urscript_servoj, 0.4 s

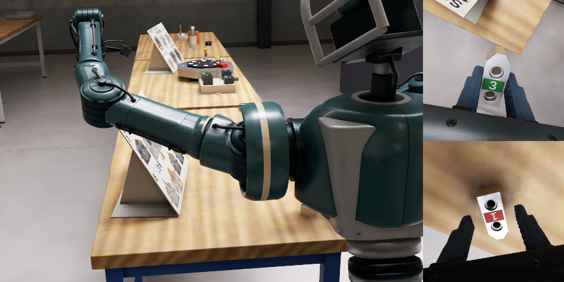R joints 95 8 -115 81 -81 68 -64, 476 -5 44, 0 -1 -100, 72 69 -1, 54. L joints 121 65 -97 60 91 -114 -84, 448 552 341, 1 0 -100, -98 -21 -1, 28. Torso joints 373. Base. Camera -890 374 692, 94 -7 -32, -9 -100 -2
servoj([1.6552, 0.1481, -2.0021, 1.4073, -1.4109, 1.1807, -1.1235]) # right
rq_move(130) # right
servoj([2.1162, 1.1375, -1.6965, 1.0391, 1.5803, -1.9974, -1.4705]) # left
rq_move(190) # left
set_torso([0.373])
set_base([0.000, 0.000, 0.0000])

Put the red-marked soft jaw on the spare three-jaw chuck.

servoj([1.6193, 0.1365, -2.0181, 1.3829, -1.4340, 1.1546, -1.1282]) # right
rq_move(140) # right
servoj([2.1170, 1.1373, -1.6963, 1.0390, 1.5801, -1.9983, -1.4705]) # left
rq_move(254) # left
